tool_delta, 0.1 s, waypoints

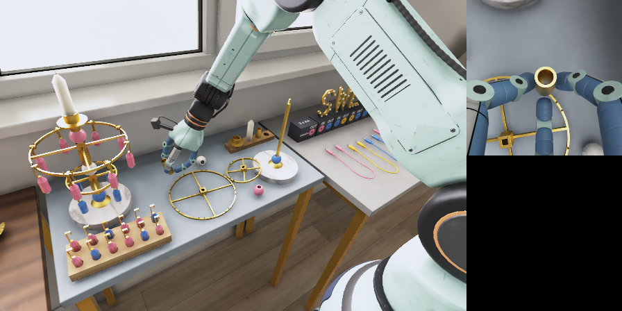R -143 503 571, -45 88 -14, 19 25 95, 22, tips 0 -17 146, 16 10 146, -19 11 147. Base. Camera 574, 4 62 78, 100 -7 0

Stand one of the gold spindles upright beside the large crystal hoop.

R526525535519522487485t500504498i497495498m500500500 B500500500
